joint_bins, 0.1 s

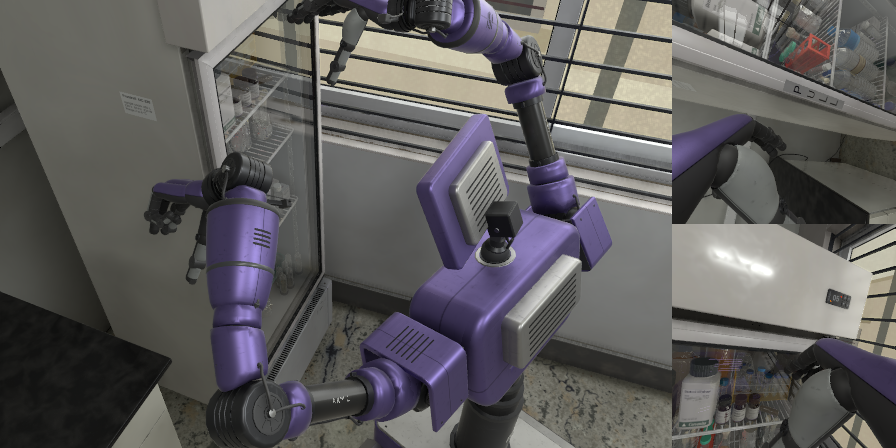R joints 158 14 -73 76 -103 90 -96, 713 40 604, 49 39 -78, 87 -23 44, 168, tips 26 -19 216, 36 182 219, 7 183 219, -22 184 213, -49 181 180. L joints 3 122 57 107 93 -92 12, 651 581 314, 12 52 -85, -97 22 0, 160, tips 26 11 218, 41 -175 220, 11 -175 219, -17 -70 115, -37 -68 104. Torso joints 188. Camera -324 1060 1393, 49 -52 -70, -73 -68 0

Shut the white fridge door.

128 128 128 129 128 128 128 255 128 128 128 128 128 128 128 128 128 128 128 128 128 128 128 128 128 128 128 128 128 128 243 128 128 128 128 128 128 128 128 128 128 128 128 128 128 128 128
